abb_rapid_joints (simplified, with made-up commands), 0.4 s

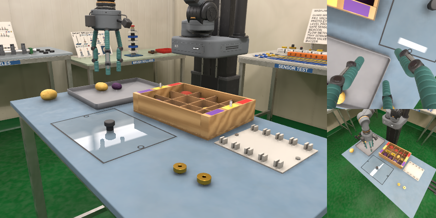R joints -55 57 42 77 -19 70 6, 601 111 149, 4 0 -100, 46 89 2, 74. Torso joints 795. Base. Camera 1081 1015 336, -60 -74 -32, -78 63 0
MoveAbsJ [-54.8,57.2,41.7,76.5,-19.0,69.9,5.7], v10, fine, tool0;
g_MoveTo 74.2;
Set_torso [795.4];
Set_base [0.0,0.0,0.0];

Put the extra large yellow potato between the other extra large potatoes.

MoveAbsJ [-42.2,53.1,46.6,69.4,-18.7,71.7,-2.5], v300, fine, tool0;
